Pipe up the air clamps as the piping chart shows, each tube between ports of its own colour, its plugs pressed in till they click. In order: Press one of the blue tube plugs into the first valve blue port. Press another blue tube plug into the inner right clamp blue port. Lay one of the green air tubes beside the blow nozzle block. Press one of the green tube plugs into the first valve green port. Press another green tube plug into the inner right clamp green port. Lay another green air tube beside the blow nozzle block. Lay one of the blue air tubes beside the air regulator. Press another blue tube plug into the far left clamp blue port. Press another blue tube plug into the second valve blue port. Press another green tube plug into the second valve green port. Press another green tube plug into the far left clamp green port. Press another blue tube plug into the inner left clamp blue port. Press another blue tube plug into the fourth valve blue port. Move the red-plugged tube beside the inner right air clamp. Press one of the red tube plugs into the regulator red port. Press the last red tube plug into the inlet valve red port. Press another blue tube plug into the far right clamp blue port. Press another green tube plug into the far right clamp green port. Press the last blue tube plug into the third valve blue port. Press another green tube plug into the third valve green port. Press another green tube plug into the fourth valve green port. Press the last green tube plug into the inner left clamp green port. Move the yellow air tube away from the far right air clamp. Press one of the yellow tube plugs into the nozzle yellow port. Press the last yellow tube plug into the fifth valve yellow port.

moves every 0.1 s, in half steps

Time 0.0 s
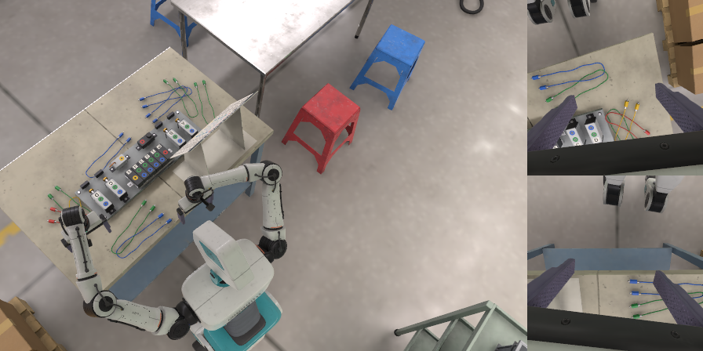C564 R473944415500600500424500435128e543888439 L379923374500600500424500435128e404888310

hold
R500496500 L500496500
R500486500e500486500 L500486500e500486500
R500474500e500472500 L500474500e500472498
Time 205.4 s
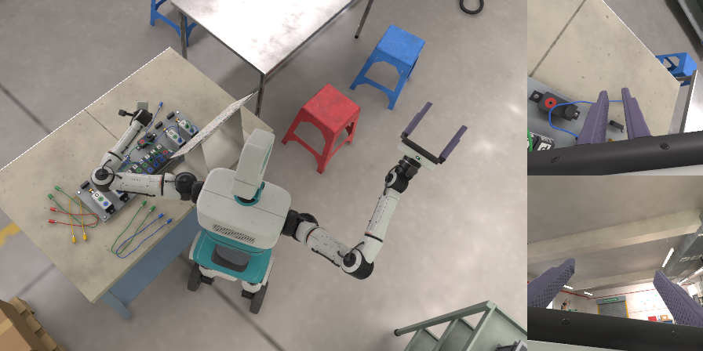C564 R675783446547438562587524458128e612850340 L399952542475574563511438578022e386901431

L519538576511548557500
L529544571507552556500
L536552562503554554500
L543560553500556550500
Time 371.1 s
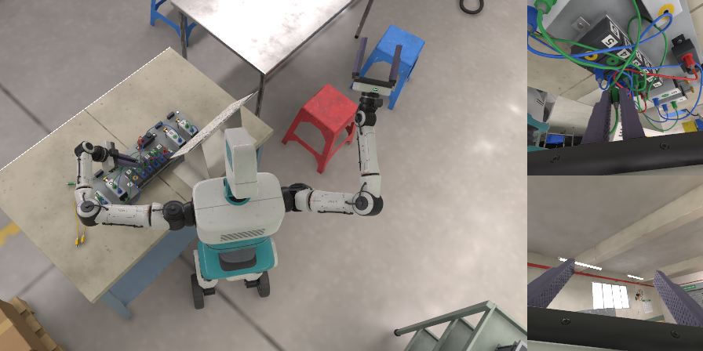C564 R629782517510438578597524506128e626850394 L401966480565574517475500597014e378904396

L504506500500534502500
L502506500500534502500
L502506500500534500500
L502506500500534500500
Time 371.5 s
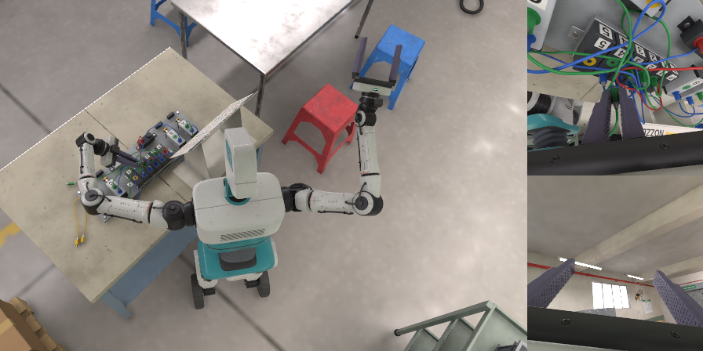C564 R629782517510438578597524506128e626850394 L401968480567574500501500600014e379906408

L500506498500534500500
L500506498500534502500
L502506500498534502500e517498556
L500506500500532500500
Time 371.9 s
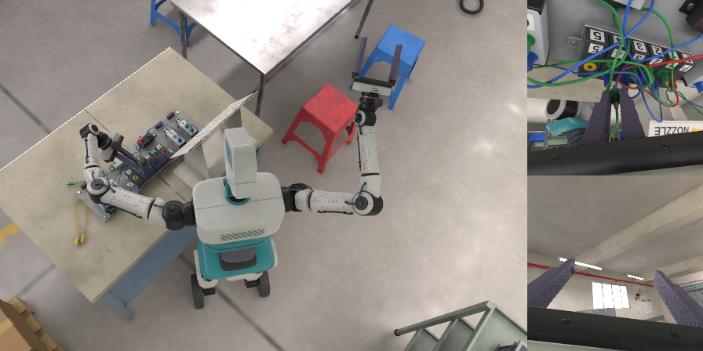C564 R629782517510438578597524506128e626850394 L401969480564575482527500596014e382907420

L500504500500520500500
hold
hold
L500500500500500500500
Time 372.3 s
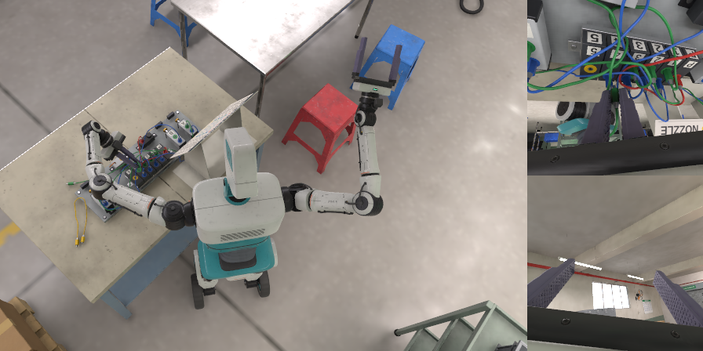C564 R629782517510438578597523506128e626850394 L401969479563575479532500595014e383907424

hold
L500502500
L500516500
L500530500
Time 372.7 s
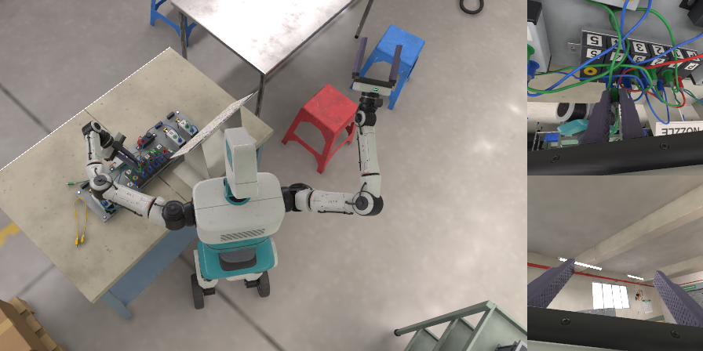C564 R629782517510438578597524506128e626850394 L401972479563575478532500595014e383908424

L500534500
L500530500
L500524500
L498516500
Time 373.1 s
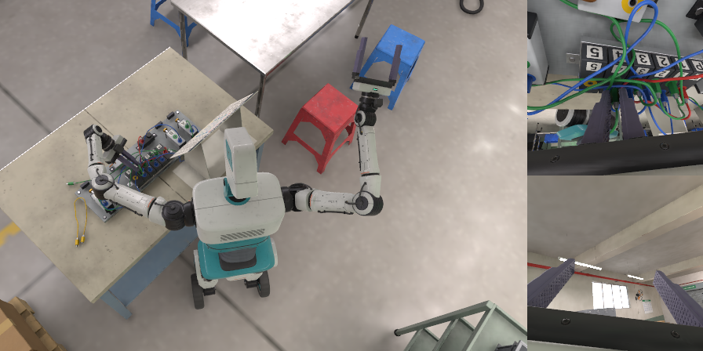C564 R629782518510438578597524506128e626850394 L401978479563574478532500595014e384910425

L494508503
L493504505
L493502505
L493500505
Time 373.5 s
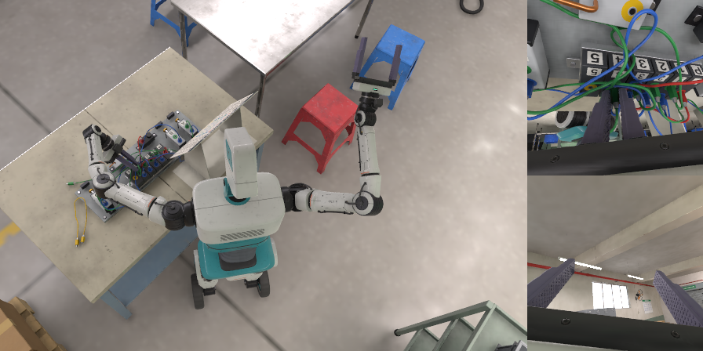C564 R629782518510438578597524506128e626850394 L400978480563574478532500595014e385911427

hold
hold
hold
L500500500498500502500
L500500500496500502500
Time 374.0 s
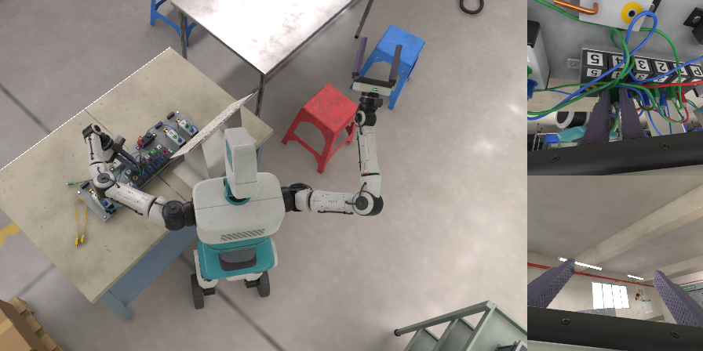C564 R629782517510438578597524506128e626850394 L399978481563575478532501595014e385911428

L500504500
L500510500
L500514500
L498516500500500502500
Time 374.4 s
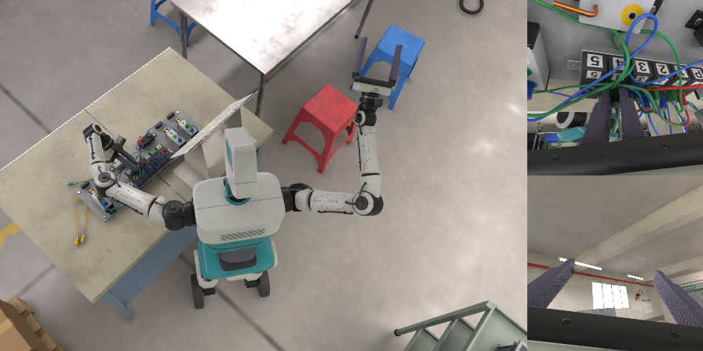C564 R629782517510438578597524506128e626850394 L399979481563575477532501595014e386912429

hold
hold
hold
L498518500500500504500
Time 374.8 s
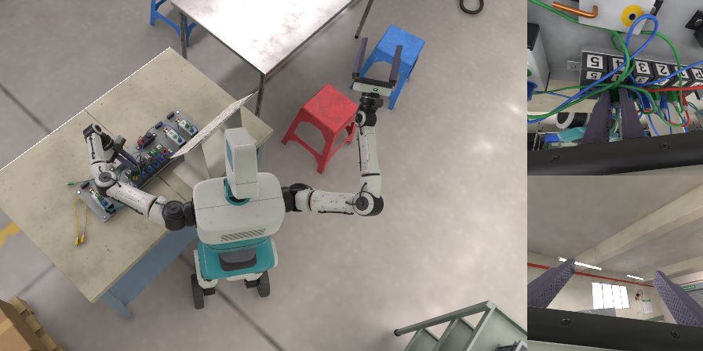C564 R629783517510438577597524506128e626850394 L399980481563575477533501595014e386912429

L498524500501500506500
L496528500
L496534500501498506500
L494540501501498508500
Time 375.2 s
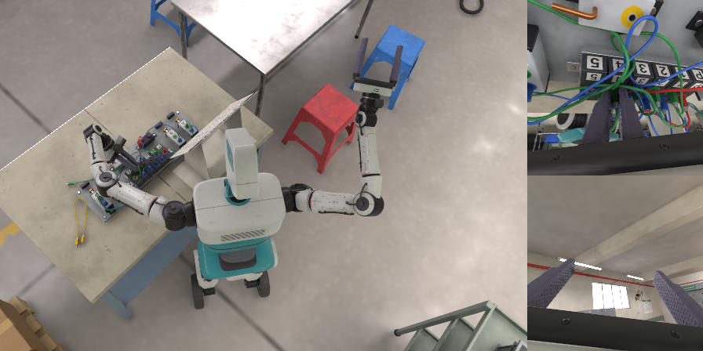C564 R630783517510438577597524506128e626850394 L399980481562575478533501595014e386912429

L494544501501500510500
hold
hold
hold
L494534501
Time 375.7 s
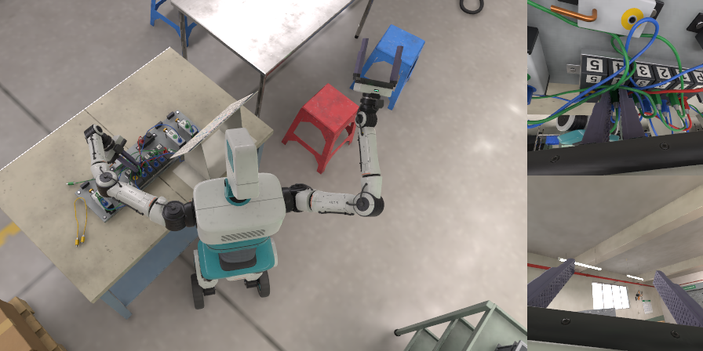C564 R630783517510437577597524506128e626850394 L400981481561576477533501594014e386913430

L496522500500498504500
L498510500498498500500
L500502500498498498500
L500498498
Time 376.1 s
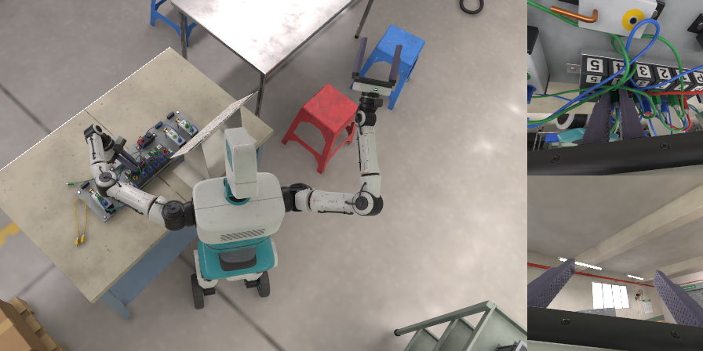C564 R629783518510438578597524506128e626850394 L399981481562575477532502595014e386913429

L500496498
L500496500500500498500
hold
hold
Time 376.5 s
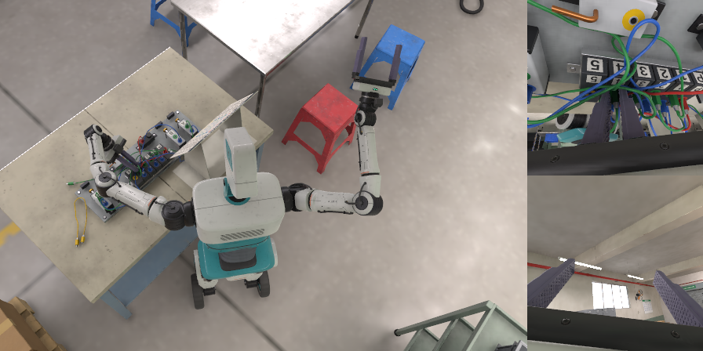C564 R629782518510438578597523506128e626850394 L399981481562575477532502595014e386913429

L500500500500500500500
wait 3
L500500500500500500510
L500500500500500500508
hold
hold
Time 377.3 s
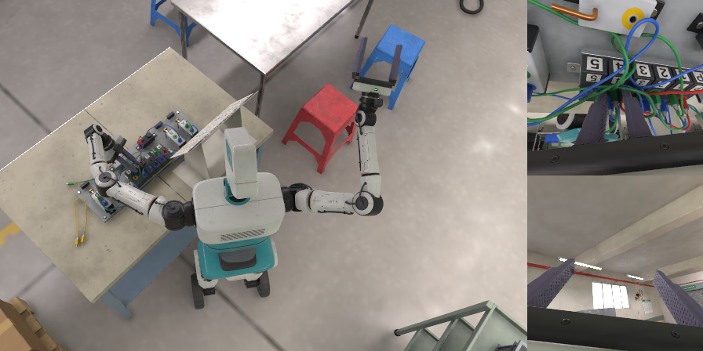C564 R629782517510438578597524506128e626850394 L400981481562575477532502595024e386913429

hold
hold
hold
L494490501500500498500
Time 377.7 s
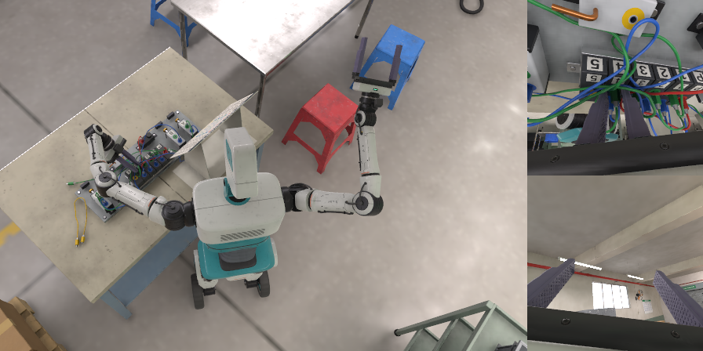C564 R629782517510438578597524506128e626850394 L399981481562575477532502595022e386913429

L486476504
L481466508500496500500
L479462509500492500500
L480456504500484500500
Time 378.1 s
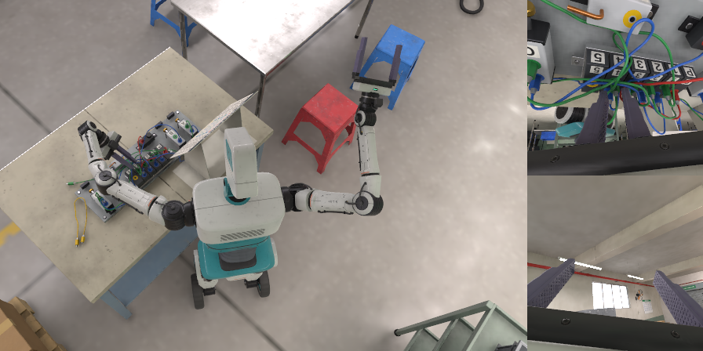C564 R629782518510438578597524506128e626850394 L395973482564574480528502596022e387911431

L482448502500476500500
L484444498500474500500
L484442500500472500500
L486442500500472500500
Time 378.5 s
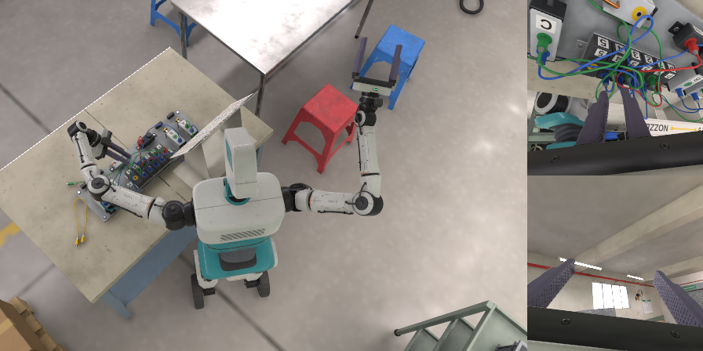C564 R629782518510438578597523506128e626850394 L392961482566575493508502600022e382906422

L486444498500474500500
L486456498491480511500
Re500500502 L486472498481486527500e497470494
L475494491475488541500
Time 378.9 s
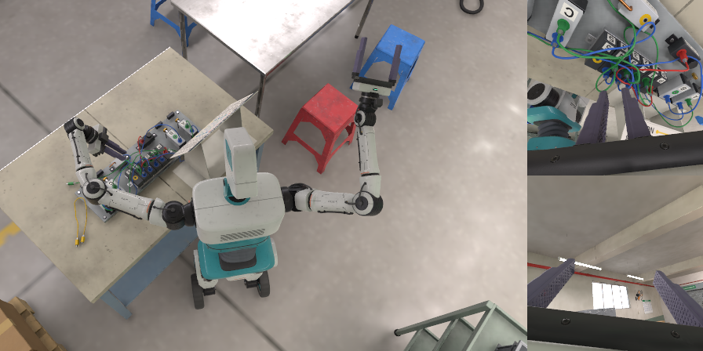C564 R629782518510438577597524506128e626850394 L388952481556583495492511599022e380901416

L455510481474486550500
L434516472476486553500
L419514468483490555500
L411510463488494554500
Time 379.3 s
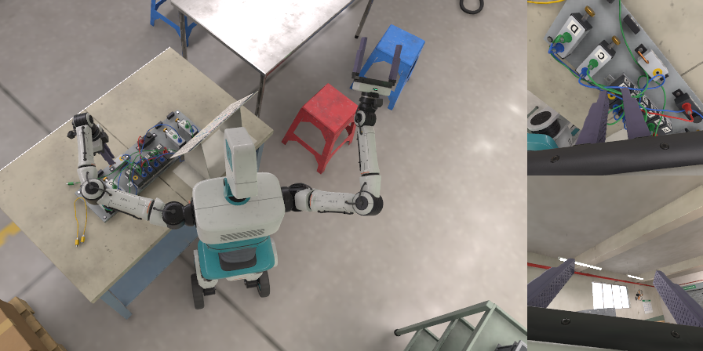C564 R629782518510438578597524506128e626850394 L373955475520597485477520595022e380898414

L404506459492498551500
L403508462494502551500
L405514463496506553500e493500463
L413524466498512553500e492506455
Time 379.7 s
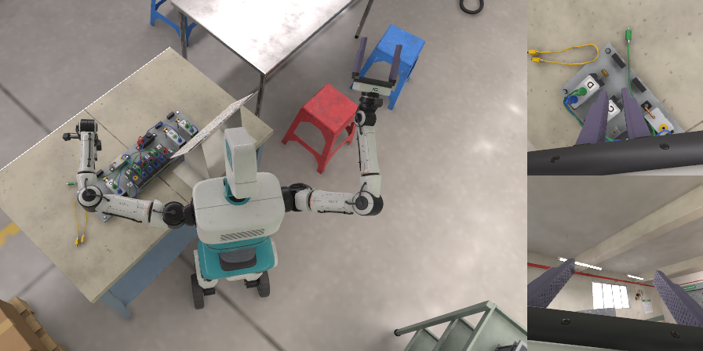C564 R629782518510438578597523506128e626850394 L352958467481596482472513595022e378898407

L426532469501516554500e495510446
L439544475504522552500
L451548482506528548500
L462548487507536541500
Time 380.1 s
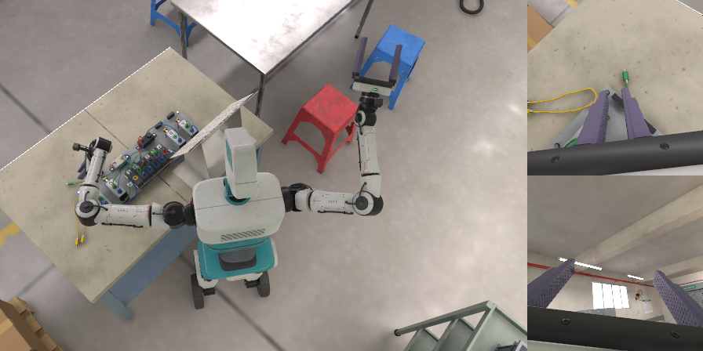C564 R629782518510438578597524506128e626850394 L340968462444582492488502599022e377901395

L469546492507542537500
L475544497506548534500
L484542502503550526500
L488542501500536516500
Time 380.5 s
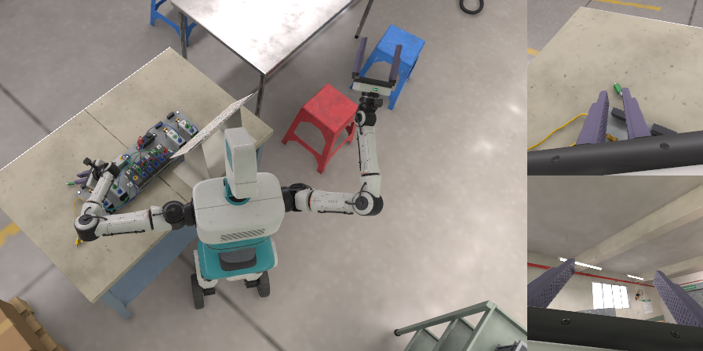C564 R629782517510438578597523506128e626850394 L335977461429568517522500597022e379903381

L490542503
L492528503500504502500
hold
hold
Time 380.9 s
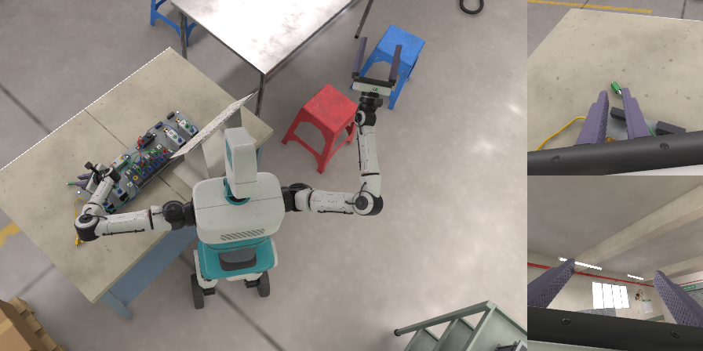C564 R629782518510438578597524506128e626850394 L334982462428567520526500596022e379904381

L500500500
L498502500500500500514
L482518504
L465536510
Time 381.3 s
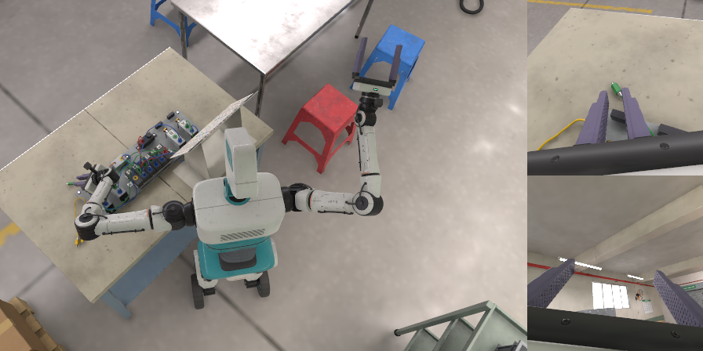C564 R629782517510438578597524506128e626850394 L331985462428567520526500596022e379904382

L457544513
L457542513
L463538511
L469532510
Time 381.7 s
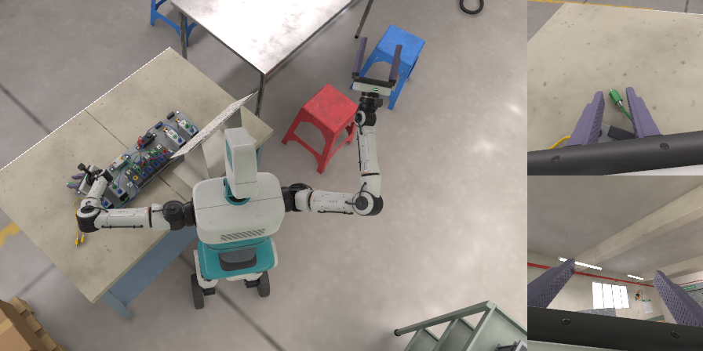C564 R629782518510438578597523506128e626850394 L323994465428567520526500596036e378905390

L481526506
L492522503
L498516498
L500508500
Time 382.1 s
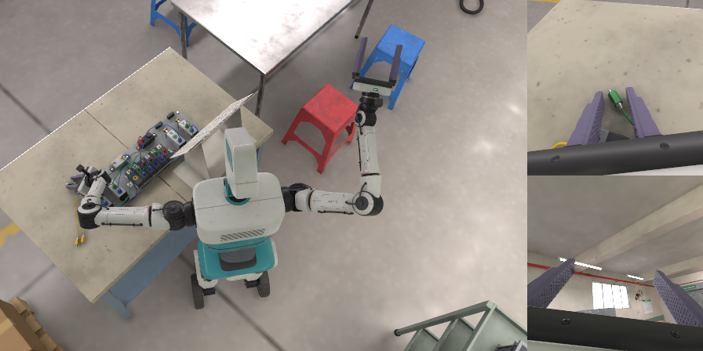C564 R629782517510438578597524506128e626850394 L321997465428566520526500596036e378907393

L500506500
hold
L500506500500500498500
hold
L500506500500500498464
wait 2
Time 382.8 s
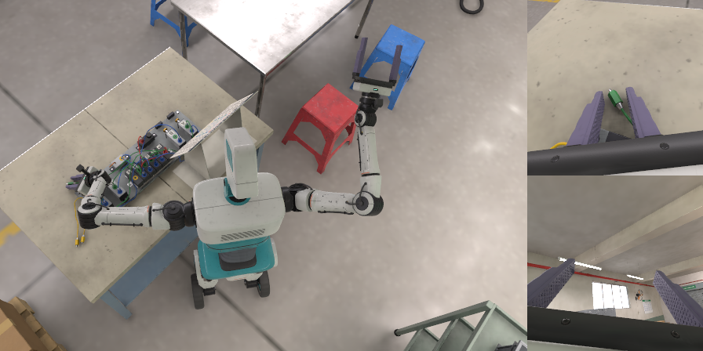C564 R629783517510438578597524506128e626850394 L321997465428567520526500596036e378907393

hold
hold
hold
hold
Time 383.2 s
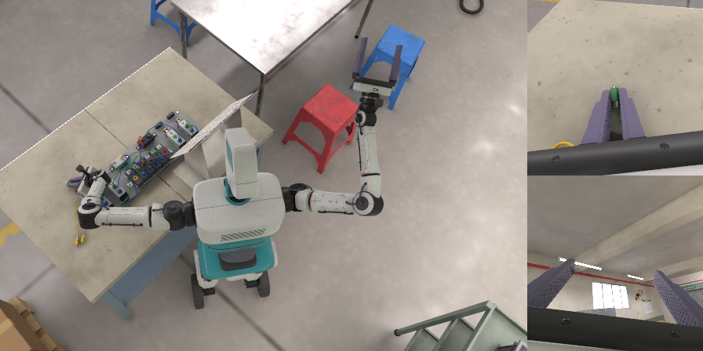C564 R629783517510438577597524506128e626850394 L321997465428567519526500597014e378907393

hold
L500504504
L500480504502498498500
L499448504503496496500
L489412509505490491500
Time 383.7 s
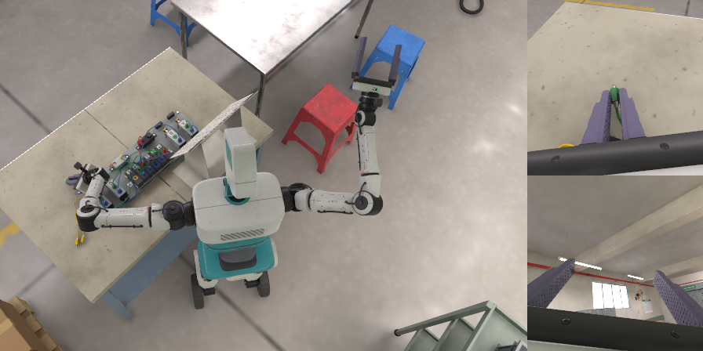C564 R629782518510438578597523506128e626850394 L320990466429568519524498597014e378905390

L480388517508484487500
L473380525508484483500
L469380530508488485500
L472382536506492485500
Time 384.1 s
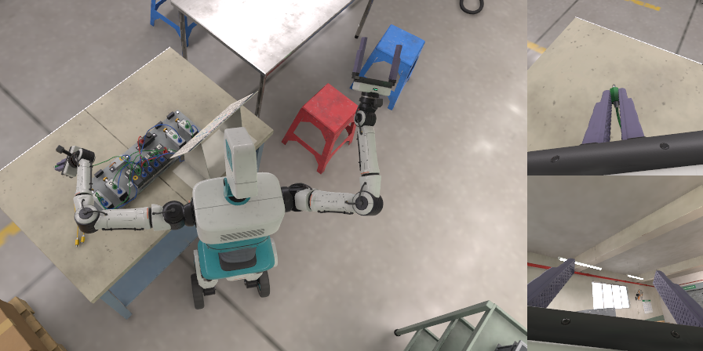C564 R629782518510438578597524506128e626850394 L314964472436575516513489599012e378902388

L477382539506494483500
Re500500498 L492386549508496481500e500470552
L509394559508498481500
L531402571508500481500
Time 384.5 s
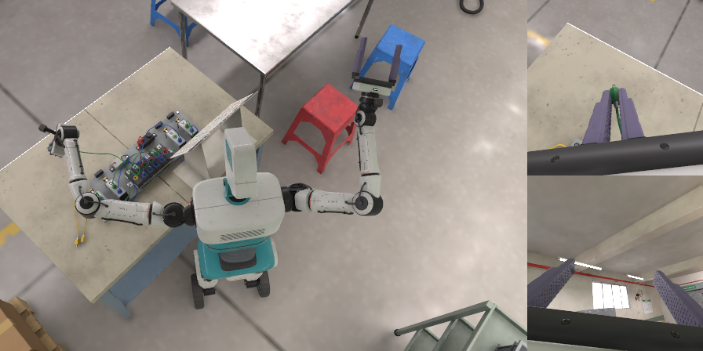C564 R629782517510438577597524506128e626850394 L314939483448583519508482598012e378897400

L552420578507500479500
L569434582507502477500
L579448583507504479500
L587460582506504479500
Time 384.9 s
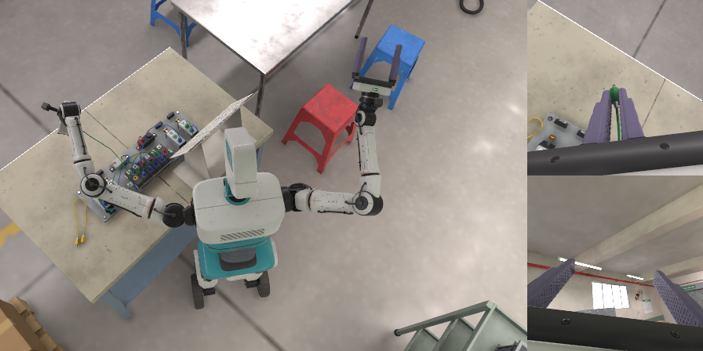C564 R629782518510438578597524506128e626850394 L330926501463590525507476597012e381889416

L593470581504502479500
L599478581504504479500e534470564
L604486578503504477500e536476562
L609494569503504475500e534488560
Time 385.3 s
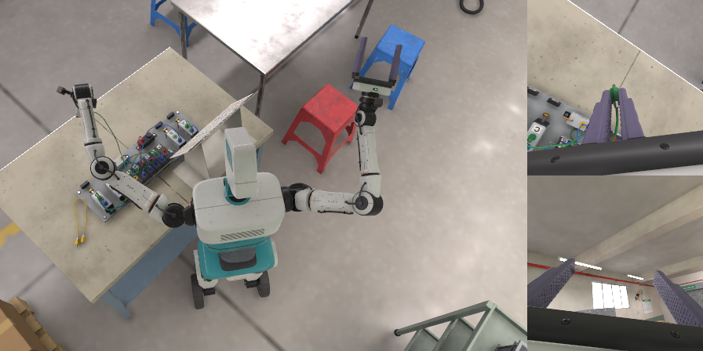C564 R629782517510438578597524506128e626850394 L352921519479594528505472596012e389884431

L612508563501504476500e533498552
L615518552501504476500e525502541
L618528544499504474500e520512530
L619540530497504472500e509522521
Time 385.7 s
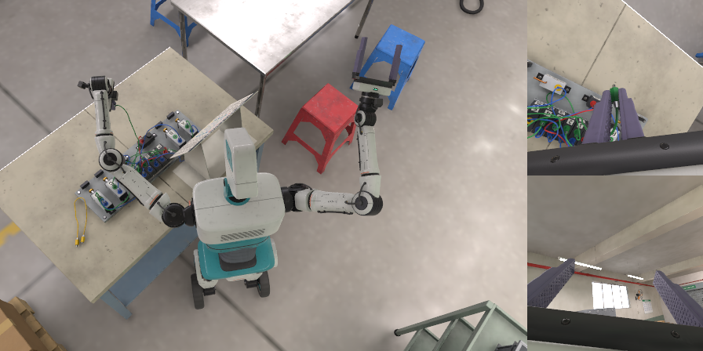C564 R629782518510438578597524506128e625850395 L378926530498596528502472596012e395884441

L617548520497504472500e499530512
L614556512497502472500e497532504
L612562506495502472500
L611566500495500472500
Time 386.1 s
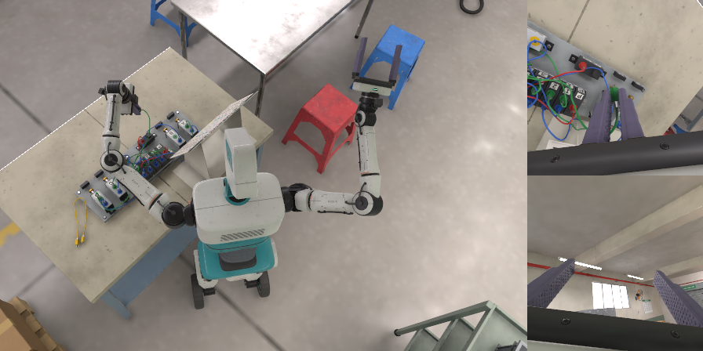C564 R629782518510438578597524506128e626850394 L403939532518595524499476597012e395891443

L610568497493500473500
L606572493490500471500
L602572496490498467500e505544509
L594572495487494461500e507544509
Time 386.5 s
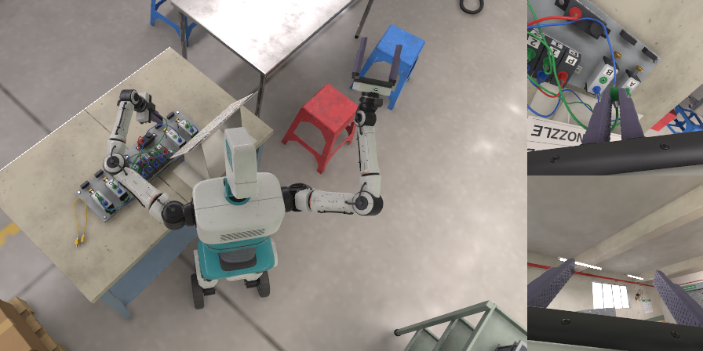C564 R629782518510438578597523506128e626850394 L426955531539590518492484598012e395901444

L582570494485492458500
L556566495484488456500
L528560495487488459500
L509556495493492475500
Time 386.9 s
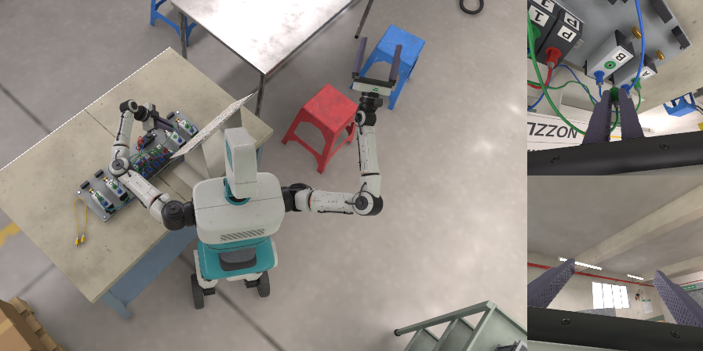C564 R629782518510438578597523506128e626850394 L436969529564576513482499598012e398913446

L505550495497496490500
L504530498
hold
hold
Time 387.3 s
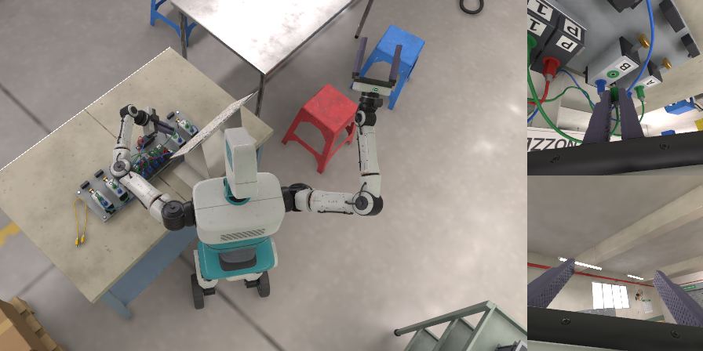C564 R629782518510438578597524506128e626850394 L437974529565575513481500598012e398917446

L500510500502500502500
L500518500
L500522500502500502500
L500520502504500501500
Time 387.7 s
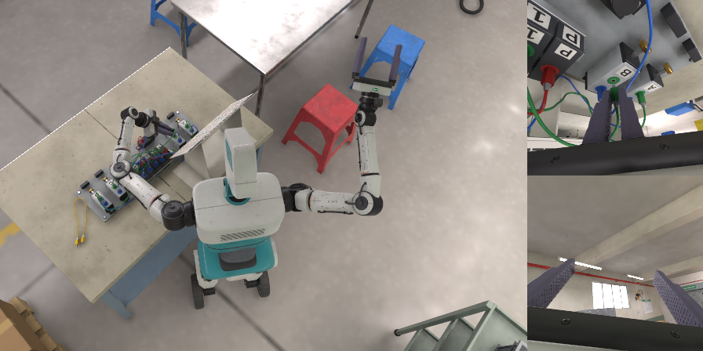C564 R629782518510438578597524506128e626850394 L437978529564575514481498598012e398919445

L500518502
L500516500
L500516500498500502500
L498516500
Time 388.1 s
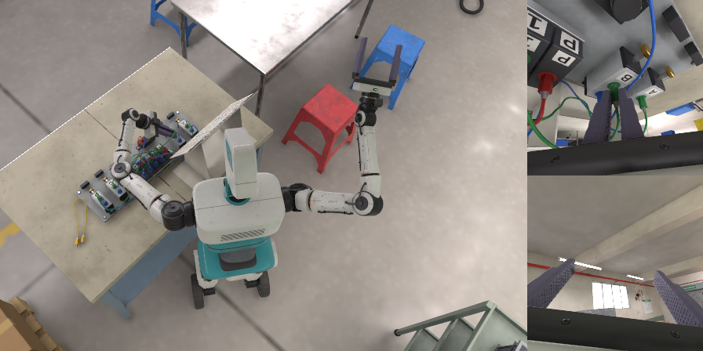C564 R629782517510438577597524506128e626850394 L437980529564575515481497598012e399920445

hold
hold
hold
L496520500499500504500
L496528500499500506500
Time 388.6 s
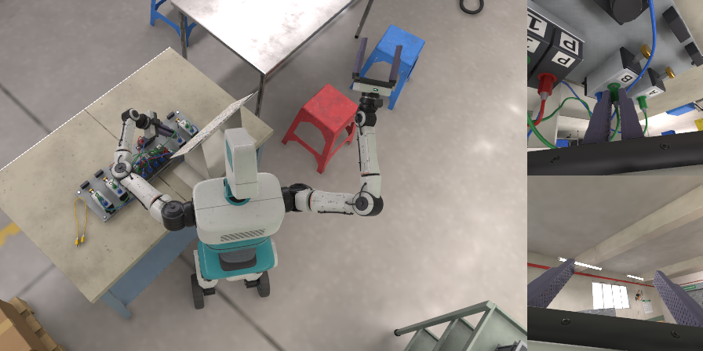C564 R629782517510438577597524506128e626850394 L437981529565575514481498598012e399921446

L494534499
L494542499499498508500
L492548499
L492552499497498510500
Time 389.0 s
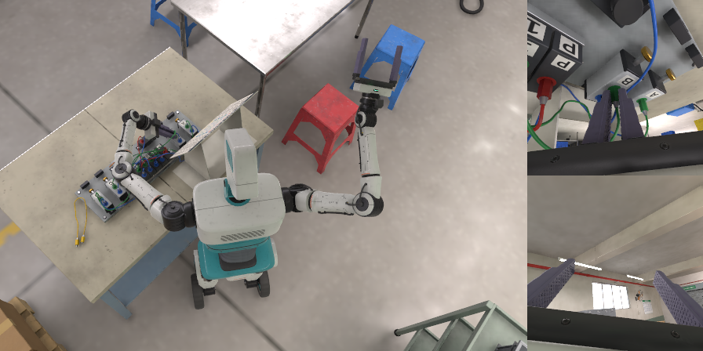C564 R629782516510437577597524506128e626850394 L437982529564575515481496598012e399921445

hold
L492548499
hold
L492546499
L494530499497500504500e500498500
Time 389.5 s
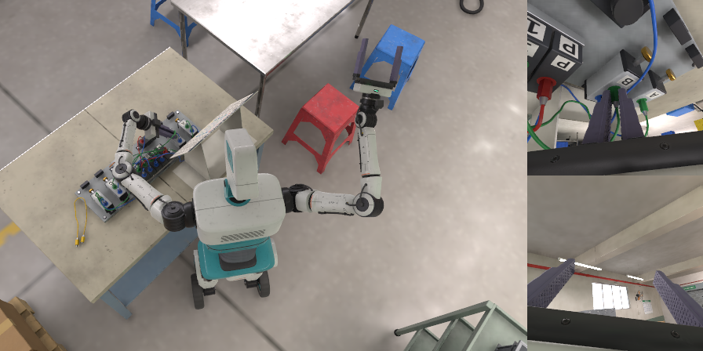C564 R630782516510437577597524506128e626850394 L438982529564575515481496598012e399921445

L496514500498500502500
L498504500498500500500
L498498500500498500500
L498496500
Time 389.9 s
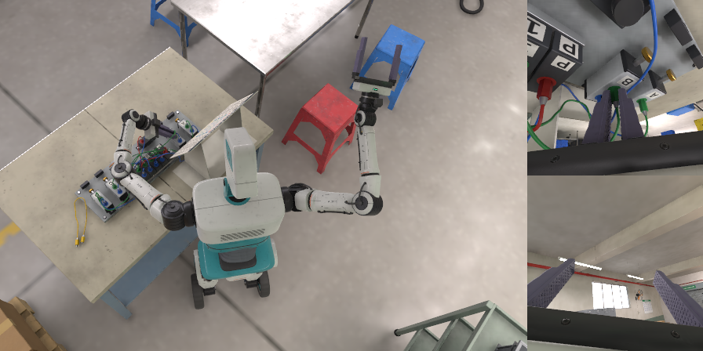C564 R629782518510438578597524506128e626850394 L437982529565575515481497598012e399921445

L498496500500500500500
hold
hold
L500500500
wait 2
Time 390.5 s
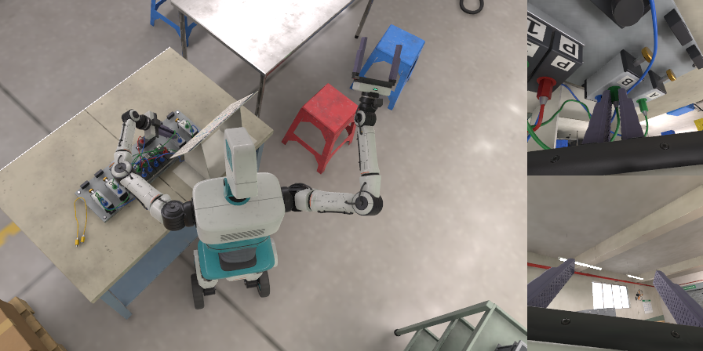C564 R629782518510438578597524506128e626850394 L437982529565575515481497598012e399921445

hold
L500500500500500500510
hold
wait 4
L498500498
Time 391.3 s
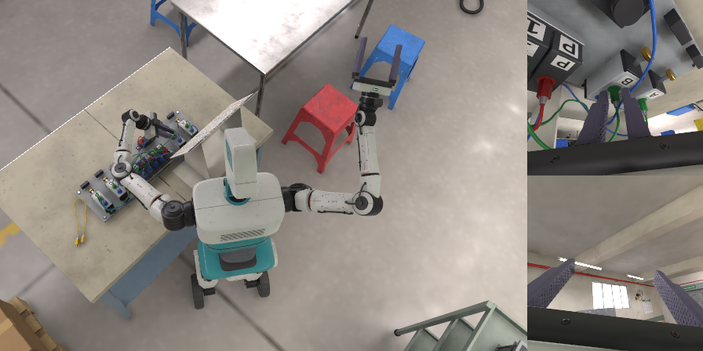C564 R629782518510438578597524506128e626850394 L437982529565575515481497598022e399921445

L481478496
L461448493
L442424487
L431412482
